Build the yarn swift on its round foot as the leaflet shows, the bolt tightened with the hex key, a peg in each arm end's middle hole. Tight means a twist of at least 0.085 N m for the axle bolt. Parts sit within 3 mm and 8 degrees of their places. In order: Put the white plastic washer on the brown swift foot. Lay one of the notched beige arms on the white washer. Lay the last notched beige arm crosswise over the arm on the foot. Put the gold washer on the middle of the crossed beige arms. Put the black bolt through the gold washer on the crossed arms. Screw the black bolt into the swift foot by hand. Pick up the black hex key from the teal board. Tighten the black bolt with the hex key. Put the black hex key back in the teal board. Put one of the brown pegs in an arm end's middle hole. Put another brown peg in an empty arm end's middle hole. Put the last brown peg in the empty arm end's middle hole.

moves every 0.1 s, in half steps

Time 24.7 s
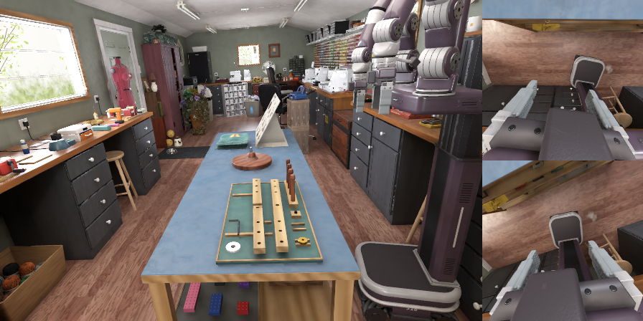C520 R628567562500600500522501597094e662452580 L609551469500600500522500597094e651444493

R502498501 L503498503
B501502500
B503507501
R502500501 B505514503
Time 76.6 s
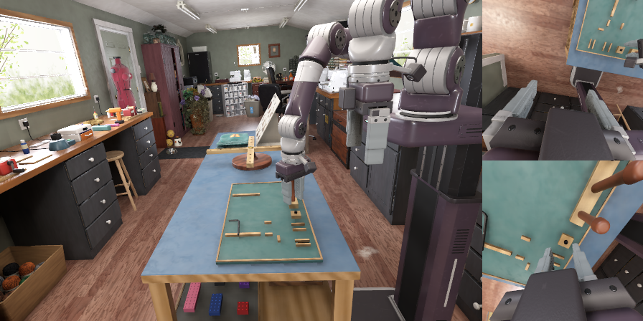C520 R533611436500600501584500554038e562497463 L556551372500600500505500600094e593445403

R512510502498502499500
hold
hold
R500520503499500502486
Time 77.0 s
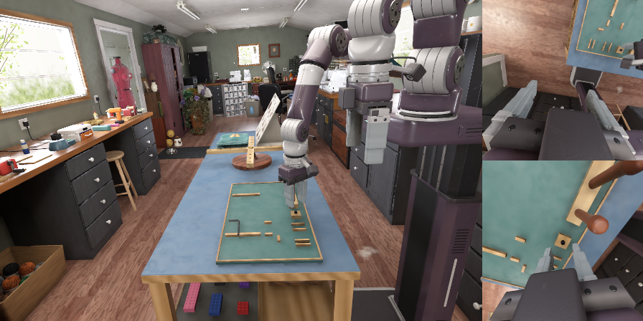C520 R534612436501600500585499553038e562498463 L556551372500600500505500600094e593445403

R501540506496500502500
R502544507
R502534504
R502520504
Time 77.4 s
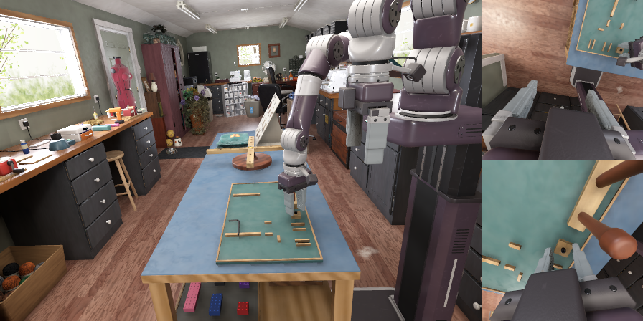C520 R534621437500600499585500553038e561504462 L556551372500600500505500600094e593445403

hold
hold
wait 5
R503498503
hold
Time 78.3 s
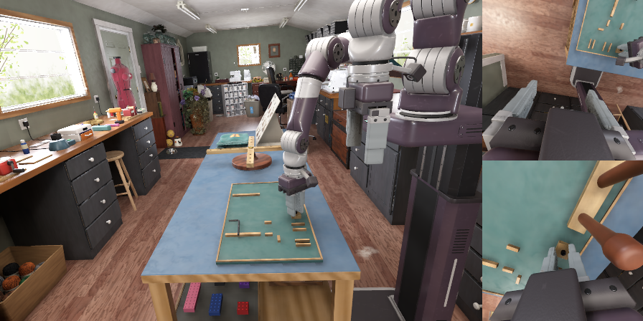C520 R534621437500600499585501553024e561505462 L556551372500600500505500600094e593445403

hold
hold
R502500501499500502476
hold
hold
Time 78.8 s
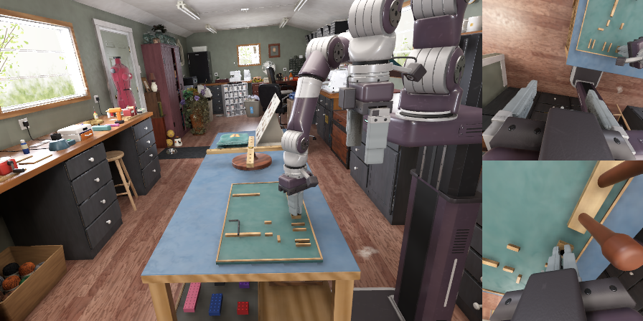C520 R534621437499600498585502553008e561505462 L556551372500600500505500600094e593445403

hold
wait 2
R503482503
R502464504500496500500
R494448508500484500500
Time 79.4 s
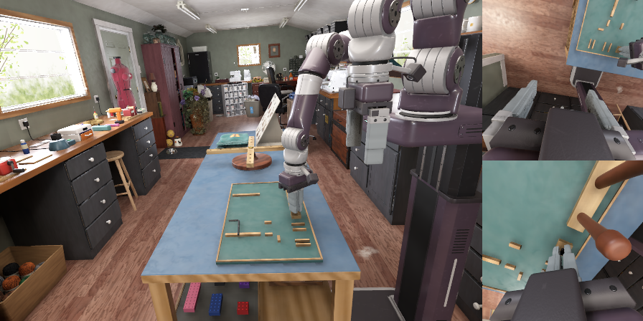C520 R534618437499600498584502554008e561502463 L556551372500600500505500600094e593445403

R483442514503468500500
R471438522502448501500
R462436530500430500500
R456438537501422498500
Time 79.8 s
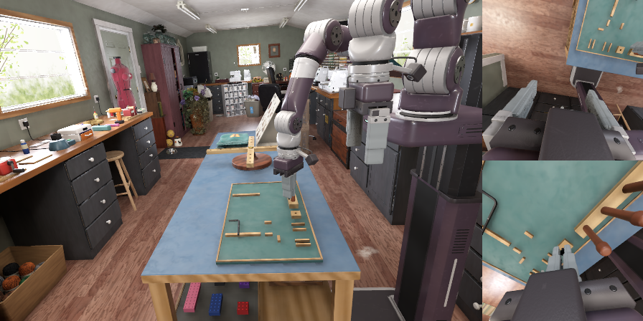C520 R529606441499600498561502580008e560492468 L556551372500600500505500600094e593445403

R457442539503420500500
R460450545502422501500
R463460550502422501500
R465468557502420501500
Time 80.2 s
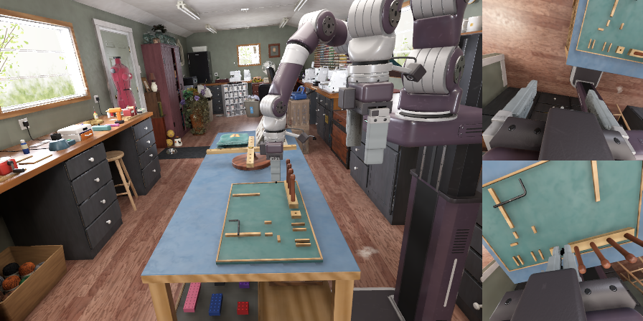C520 R520596450499600499508501600008e558486476 L556551372500600500505500600094e593445403

R466474563502420501500
R469482568503420500500
R471486572503420500500
R472492573500422500500
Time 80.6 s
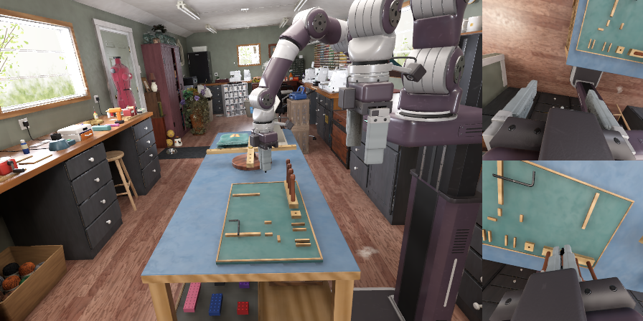C520 R513592463499600499452500588008e555483484 L556551372500600500505500600094e593445403

R474496578500422500500
R474498580502420501500
R474500580502420501500
R476500579502420501500
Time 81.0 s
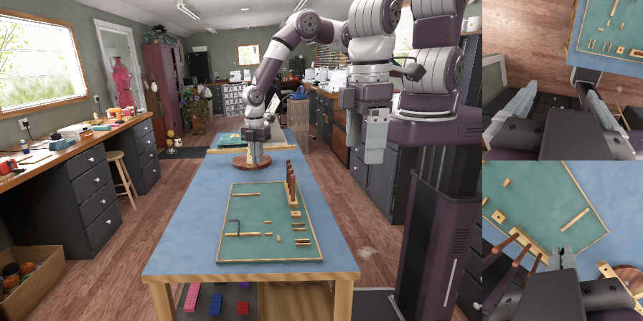C520 R506591479499600499412500548008e551483494 L556551372500600500505500600094e593445403

R477500580502422501500
R482502581502422501500
R486504582502420501500
R490504580500420500500
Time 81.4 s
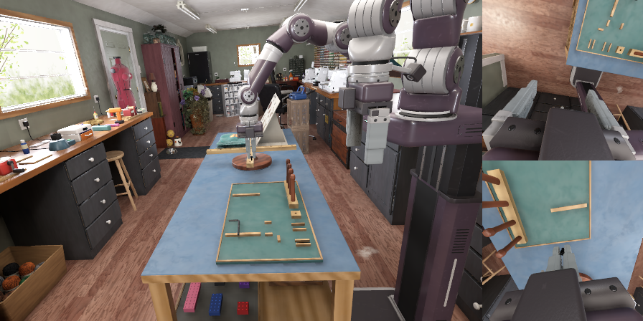C520 R502592496499600499400499493008e549484504 L556551372500600500505500600094e593445403

R492504582501420498500
R496506583502420501500
R500506581502420501500
R504508579500422500500
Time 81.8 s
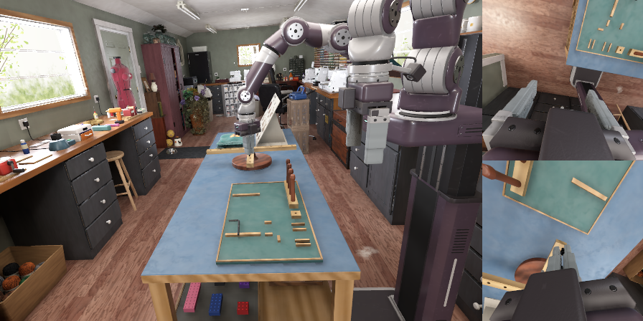C520 R500594513500600500420499440008e547485514 L556551372500600500505500600094e593445403

R507508576500426500500
R507508563500440500500
R507504545502458501500
R504500524502478501500
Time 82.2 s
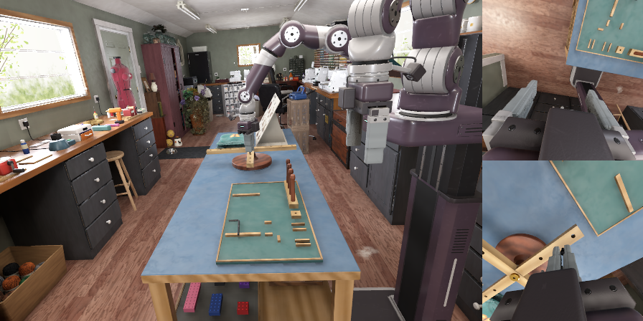C520 R501595526500600500453500412008e547486521 L556551372500600500505500600094e593445403

hold
hold
hold
hold
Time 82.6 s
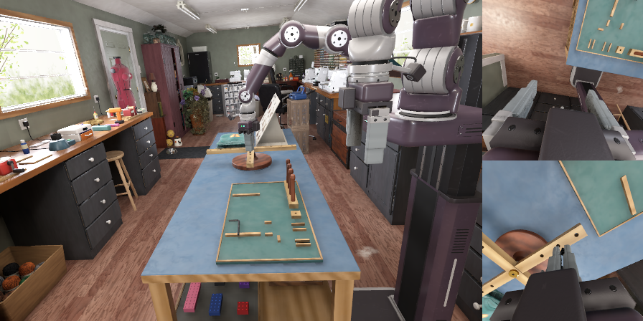C520 R501595527499600500456500410008e547486522 L556551372500600500505500600094e593445403

hold
B500496500
B500485500
R503500503 B500470499
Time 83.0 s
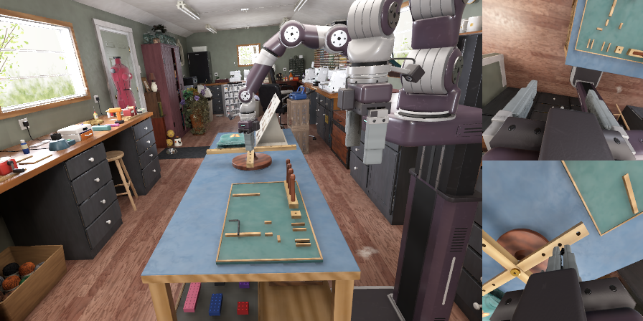C520 R501595529500600501456501410008e547486524 L556552374500600501505499600094e593445406

B501456499
B501446499
B501441499
B501442499
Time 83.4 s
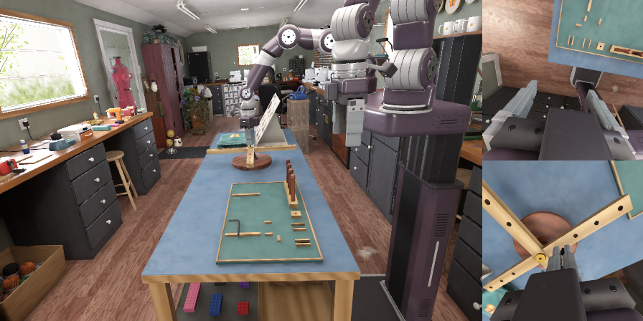C520 R502596555499600500455500411008e548486546 L556551400500600499505501600094e594444427

B501448499
B500459499
B500474500
hold
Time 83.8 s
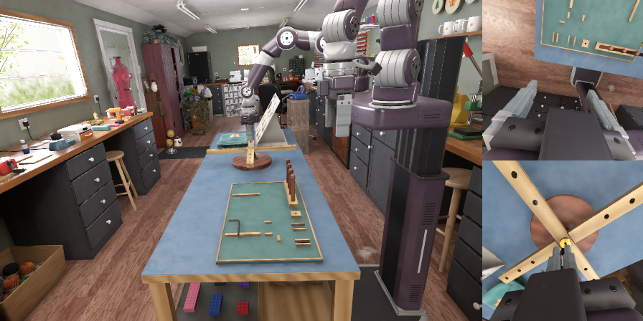C520 R503596570499600500455499411008e549486563 L557551415500600499505501600094e594445444

hold
hold
hold
hold
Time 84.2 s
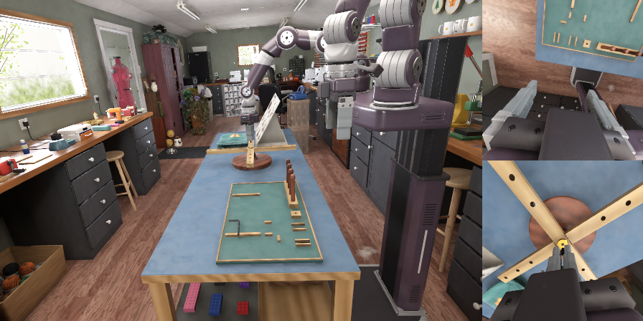C520 R503595568500600501455500411008e549486563 L557552413500600500505500600094e594445444

hold
hold
hold
hold
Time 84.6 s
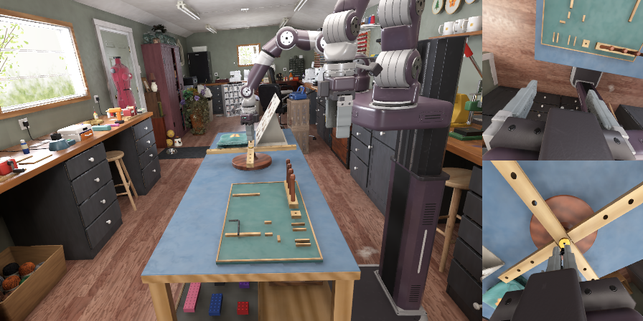C520 R503596569499600500455500411008e549486563 L557551414500600500505500600094e594445445

R501506496
R498516496
R500518497
R500514500
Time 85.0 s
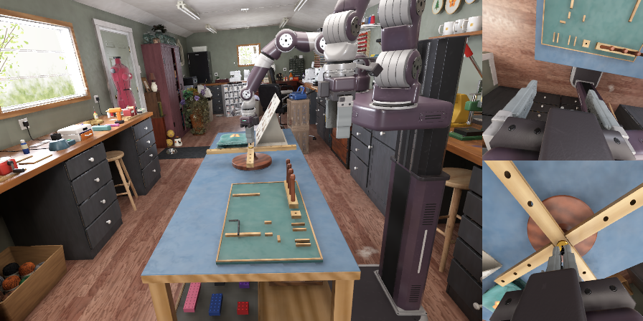C520 R503599568500600500455500411008e548489563 L557551414500600500505500600094e594445444

R500506500
hold
R503498500
hold
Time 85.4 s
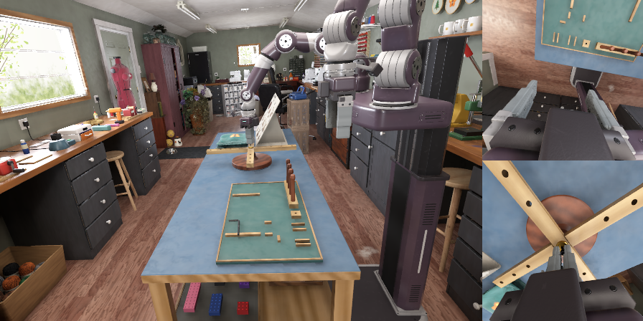C520 R503599568500600500455500411008e548489563 L557551414500600500505500600094e594445444

R502500501
R502504501
R503508503
R503512503
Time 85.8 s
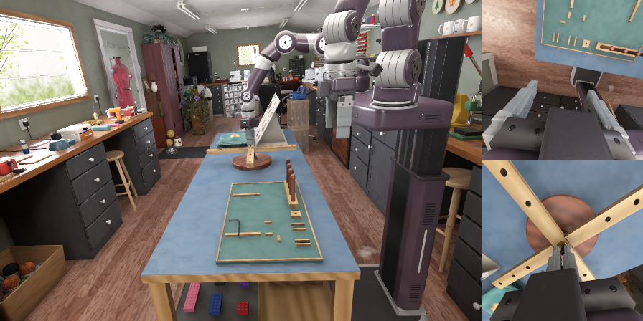C520 R503601568500600500455500411008e547490563 L557551414500600500505500600094e594445444

R502512501
hold
hold
hold
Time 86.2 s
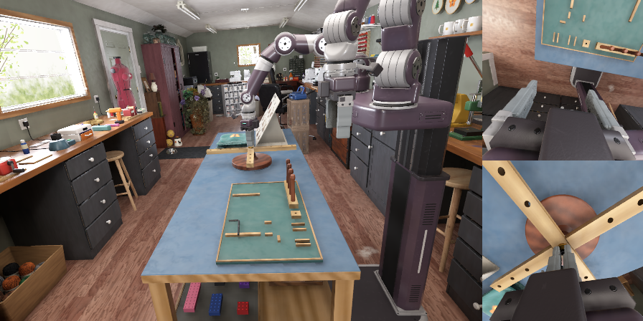C520 R503602568500600500455500411008e547492563 L557551414500600500505500600094e594445444

R502498501502546501500
R502500501502590501500
R502500501499610502500
R502500501499612502500
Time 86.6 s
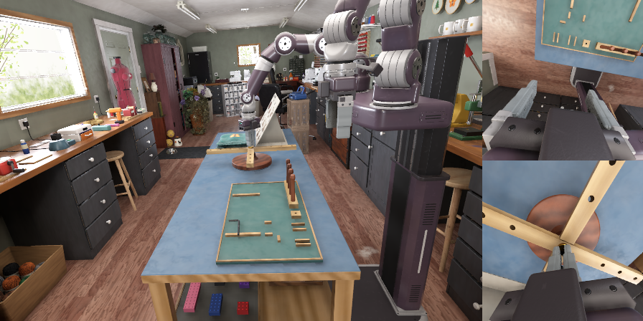C520 R503602568499600500412499453008e547491563 L557551414500600500505500600094e594445444

R502500501500612500500
R503500500500612500500
R503500500500614500500
R503500500500612500500
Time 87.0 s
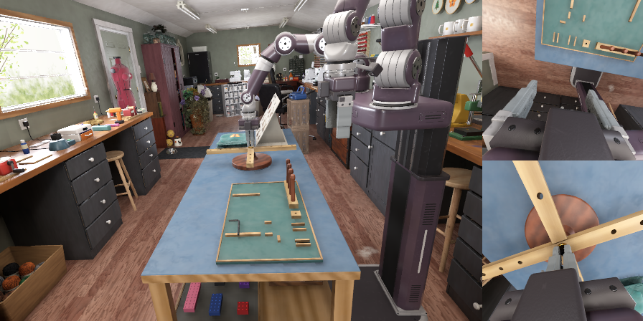C520 R503602568499600500405499532008e547491563 L557551414500600500505500600094e594445444

R503500500500614500500
R503500500500612500500
R503500500500614500500
R503500500500612500500
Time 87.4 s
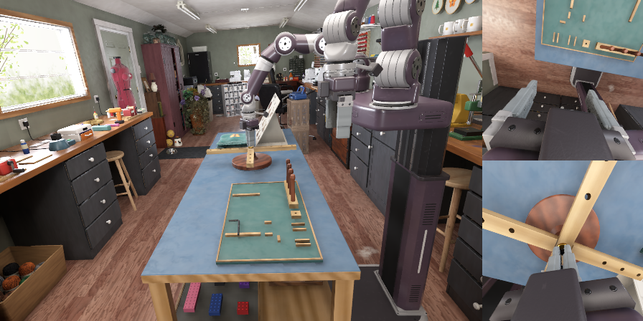C520 R503602568499600500459499591008e547492563 L557551414500600500505500600094e594445444

R501500498500612500500
R501500498500612500500
R501500498500614500500
R501500498499614502500
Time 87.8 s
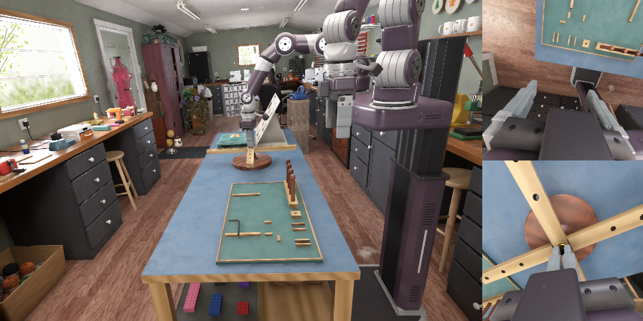C520 R503602568500600500538500593008e547492563 L557551414500600500505500600094e594445444

R501500498500612503500
R501500498502612501500
R501500498500614500500
R501500498499612502500
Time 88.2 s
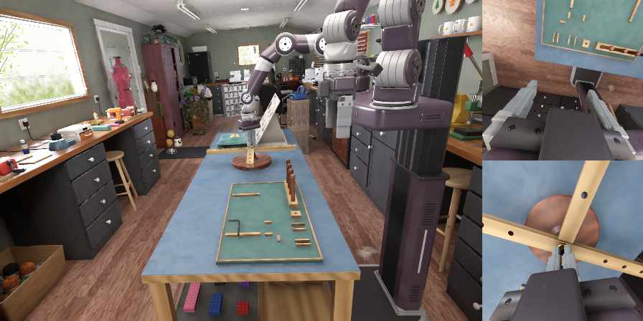C520 R503602568500600501593500536008e547492563 L557551414500600500505500600094e594445444

R501500498499614502500
R500500500499612502500
R500500500499612502500
R500500500502612501500
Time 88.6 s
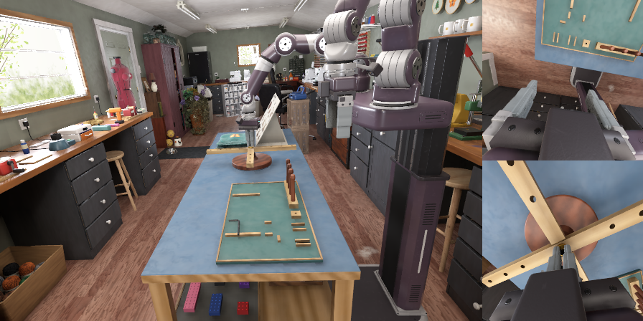C520 R503602568500600500590500457008e547492563 L557551414500600500505500600094e594445444

R500500500502614501500
R500500500500612503500
R500500500500614503500
R500500500500604503500
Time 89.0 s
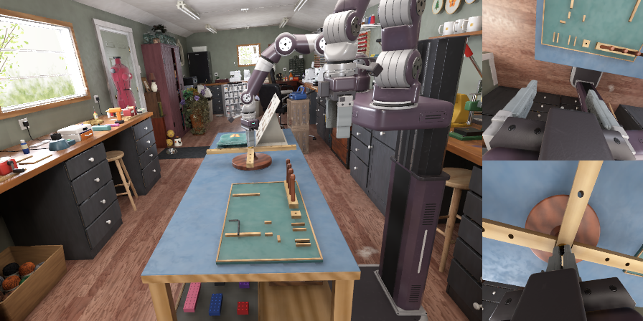C520 R503602568500600500531500405008e547492563 L557551414500600500505500600094e594445444

R500500500500568500500
R500500500500526500500
hold
hold
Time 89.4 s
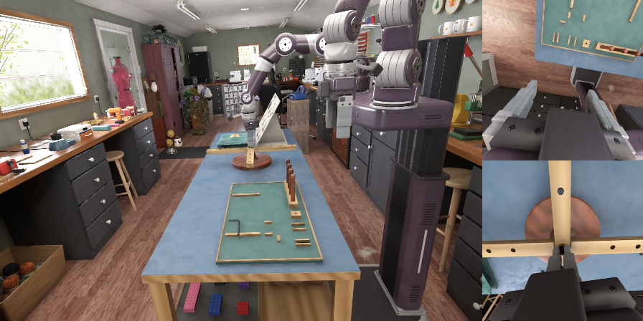C520 R503602568500600500510500401008e547492563 L557551414500600500505500600094e594445444

R500500500500498500515 L502498501500500500460
R500500500500498500512 L502498501500500500460
L502498501500500500460
L503498500500500500471
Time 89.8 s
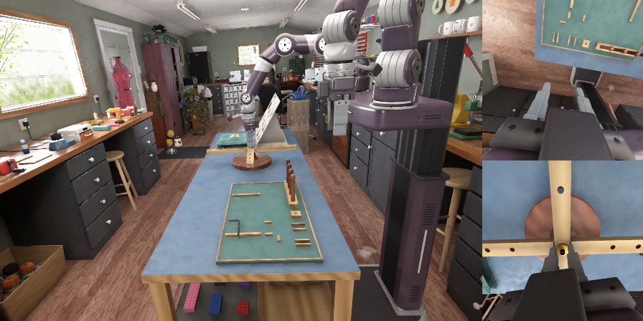C520 R502603568500600500511500401020e547493563 L557551414500600500505500600032e594445445

hold
hold
R502498501499492502500 L499498502500502500500
R502498501499454502500 L478490508500510500500
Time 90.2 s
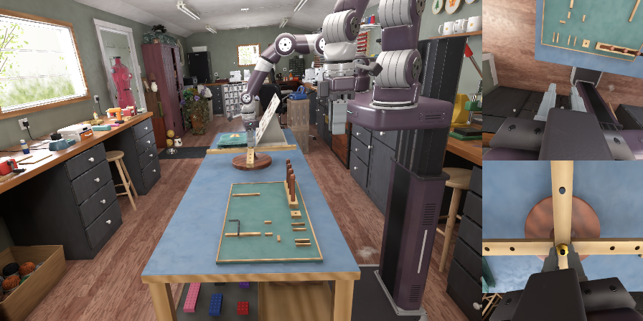C520 R502602568500600500517500401020e547492563 L556551414500600500506500600026e594445444

R502498501500412500500 L452482514497522500500
R502498501500390500500 L419482519497536500500
R500498500500384500500 L394486521497546500500
R500498500498384499500 L383504522497552500500
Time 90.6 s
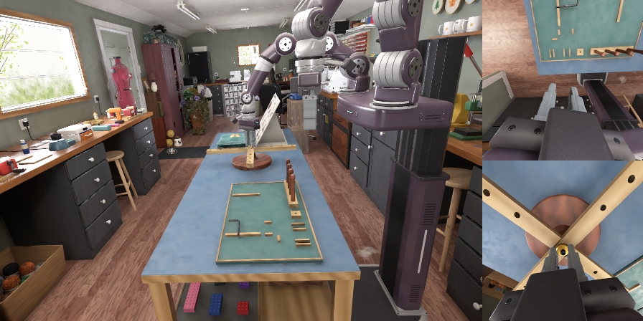C520 R502602568499600500581501442020e547492563 L538548417501600497533502594026e586447445

R501498498498384499500 L382524519497556500500
R503498500500386500500 L395556516497556500500
R504498501500384500500 L409580512497558500500
R503498503498382499500 L424600510497558500500
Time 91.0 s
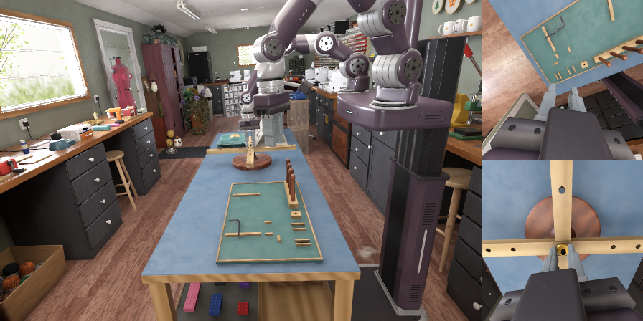C520 R502602568499600501598500521020e547492563 L516560420502600495568502573026e568458443

R502498501498386499500 L437608507496554502500
R503498500500384500500 L441616508496552502500
R503498500500386500500 L444614508497552500500
R502498501498386499500 L447616508497552500500
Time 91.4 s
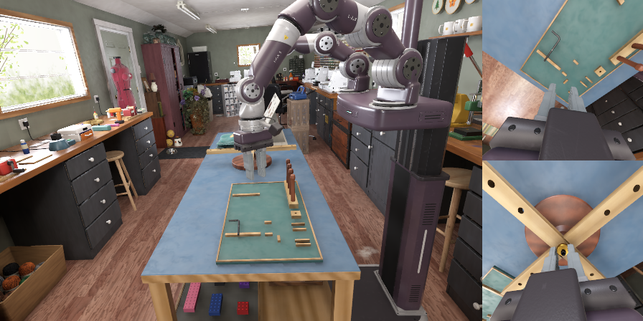C520 R502602568499600500550500587020e548492563 L503584421501600493590502543026e551476441

R502498501498386499500 L448614506497552500500
R503498500500384500500 L448612506496550499500
R503498500500384500500 L449606505494548501500
R503498500500384500500 L459586505496538502500
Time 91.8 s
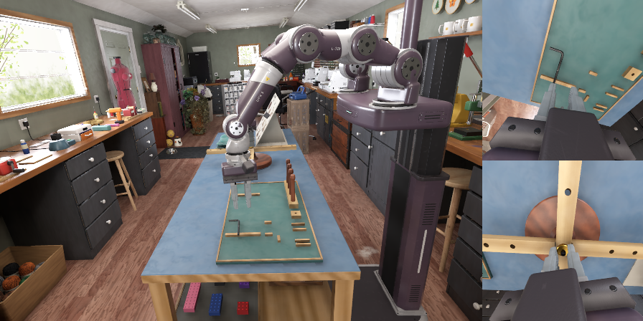C520 R502602568499600500469500595020e548492563 L492607422501600490600500510026e540498441

R503498503500384500500 L473562504499528502500
R503498503500386500500 L487530503499516502500
R504498501500386500500
R503498500500384500500
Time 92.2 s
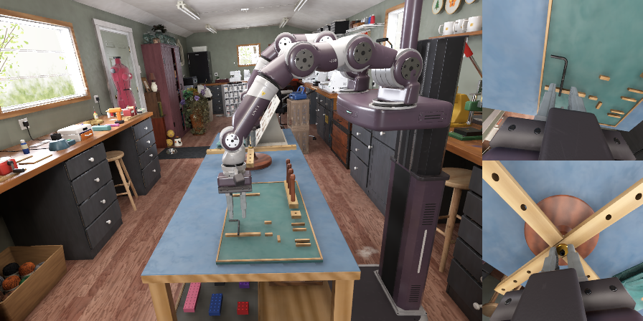C520 R503602568499600500409499541020e548492563 L489613423500599490600500500026e538508442

R503498500500384500500 L503498500
R502500501500384500500
R502500501500384500500
R502498501500386500500
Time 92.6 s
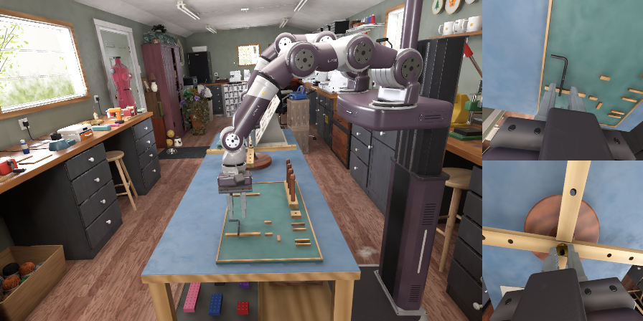C520 R502602568499600500408499460020e548492563 L489613423499599490600501500026e538508442

R503498500500384500500
R503498500500384500500
R503498500500392500500
R502498501500430500500
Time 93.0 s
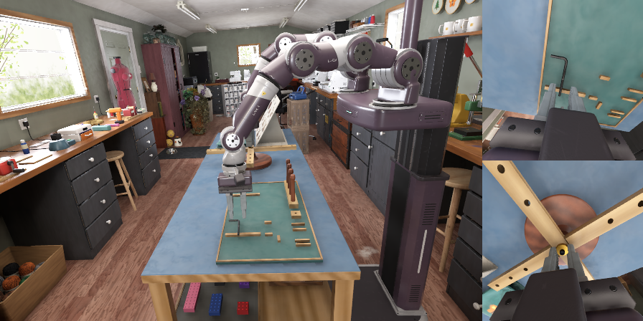C520 R502602568499600500463500407020e548492563 L489613423499599490600501500026e538507442

R502498501500474500500
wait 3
R503498500500500500500
hold
R503498500 L504496501
R503498500
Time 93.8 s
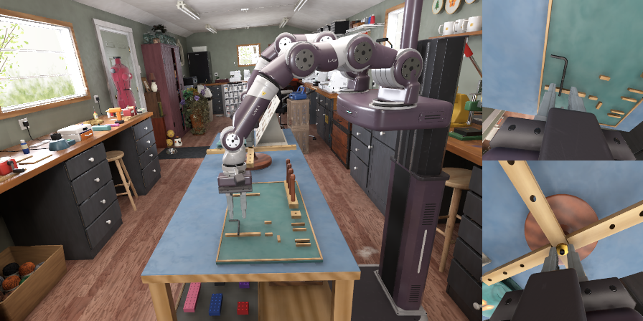C520 R502602568500600500468500405020e548492563 L490613423499599490600501500026e538507442

hold
hold
R503498500500500500480
hold
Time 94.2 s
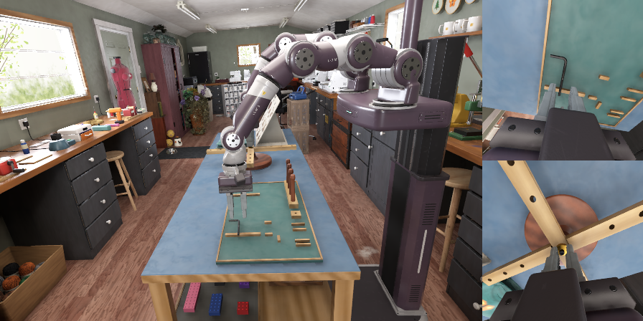C520 R503602568500600501468501405009e548492563 L490613423499599490600501500026e538507442

hold
hold
R501498498499508502500 L501502498
R502498501499546502500 L500524497
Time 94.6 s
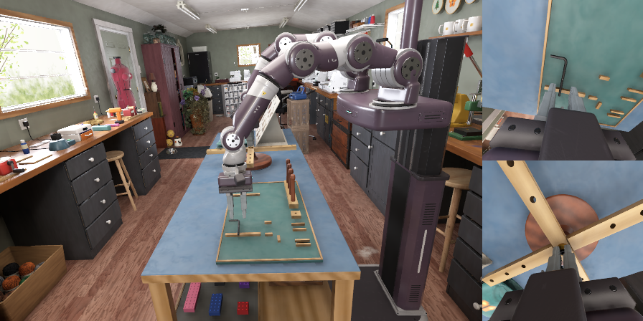C520 R503602568499600500463500407009e548492563 L489613423499599490600501500026e538507442

R502498501500588500500 L498546496502498501500
R502498501500612500500 L500550497
R503498500502614501500 L501538498
R503498500502616501500 L503522500
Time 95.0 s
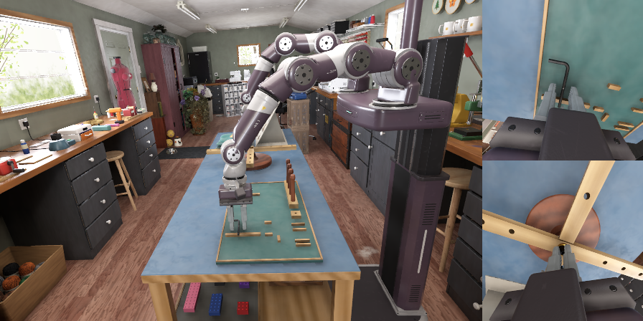C520 R503602568499600501408500460009e548492563 L489623422499600490600501501026e537516441

R503498500500616500500
R503498500500616500500 L502498501
R502498501500616500500
R502498501500616500500
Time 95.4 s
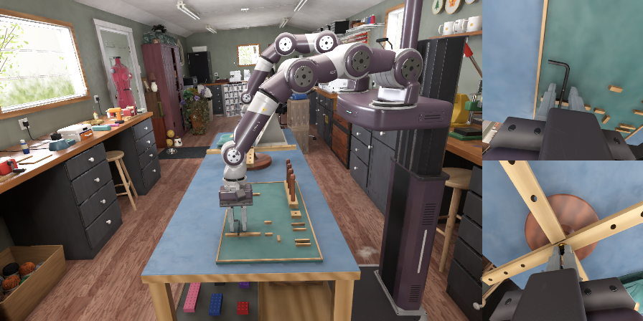C520 R503602568500600500409500542009e548492563 L489623422499600490600501501026e537517441

R502498501502616501500
R502498501502614501500
R502498501500616503500
R502498501499614502500
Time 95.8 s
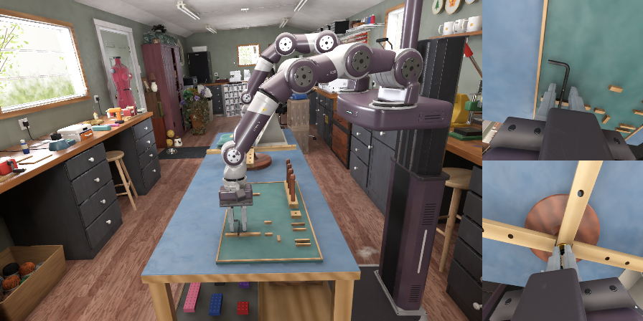C520 R503602568499600500470499595009e548492563 L489623422499600490600501501026e537517441

R502498501500614500500
R502498501500616500500
R502498501502616501500
R502498501502616501500
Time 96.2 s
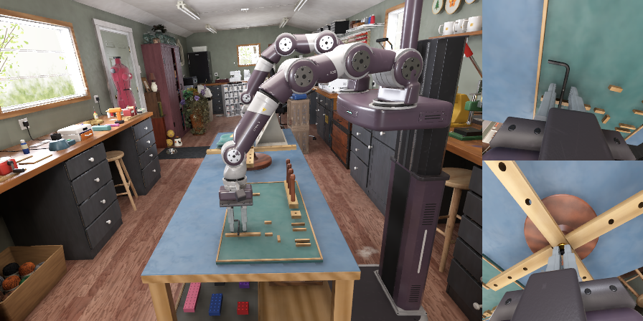C520 R503602568500600501550500586009e548492563 L489623422499600490600501501026e537517441

R502498501502614501500
R502498501500614503500
R502498501500616503500
R502498501500616500500
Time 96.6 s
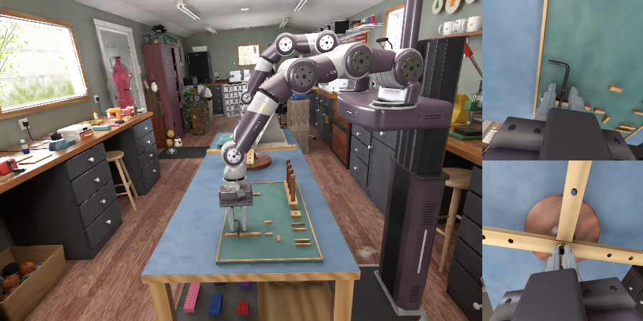C520 R503602568500600500598500521009e548492563 L489623422499600490600501501026e537517441

R502498501500616500500
R502498501502616501500
R502498501502616501500
R502498501502614501500
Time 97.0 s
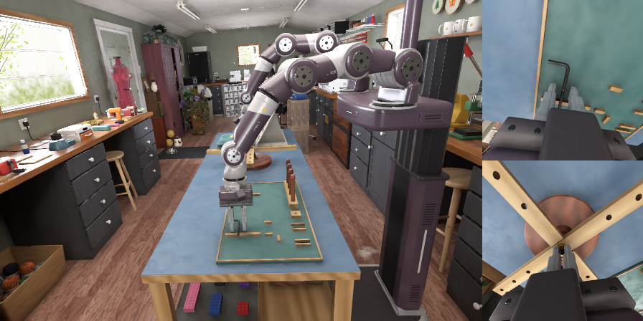C520 R503602568500600500581500442009e548492563 L489623422499600490600501501026e537517441

R502498501502616501500
R502498501502616501500
R502498501502608501500
R502498501502570501500
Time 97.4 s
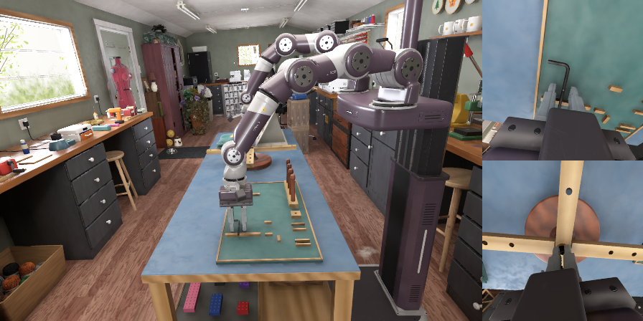C520 R503602568500600500516500401009e548492563 L489623422499600490600501501026e537517441

hold
hold
hold
R502498501500500500514 L503498500500500500473
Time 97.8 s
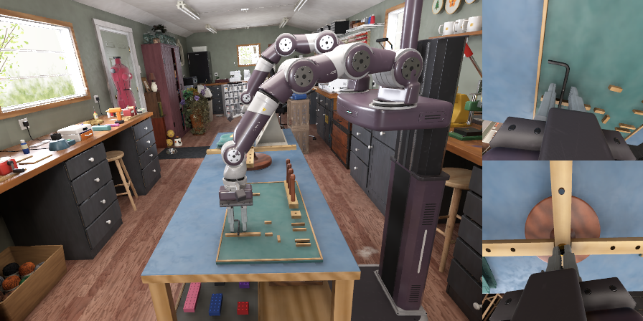C520 R503602568500600500512500401009e548492563 L489623422499600490600501501026e537517441

R502498501500500500511
hold
hold
R504500501500476500500
